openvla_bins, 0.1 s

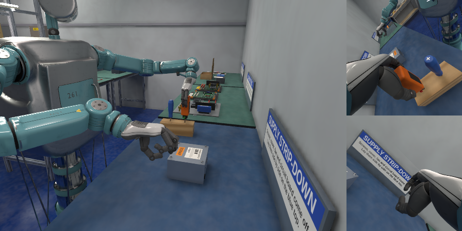R -17 116 580, 48 85 20, 86 -41 -32, 9, tips 17 30 106, 18 64 108, 6 43 74. L 67 -70 1144, -2 94 33, 22 -32 92, 61, tips 14 -9 124, 21 -84 125, 5 -84 126. Base. Camera 500, 2 -94 -33

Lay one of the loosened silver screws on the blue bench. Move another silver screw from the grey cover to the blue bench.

128 128 128 128 128 128 24 128 128 128 128 128 128 128 128 128 128 128 128 128 128 128 178 128 127 128 128 128 128 128 129 128 128 128 128
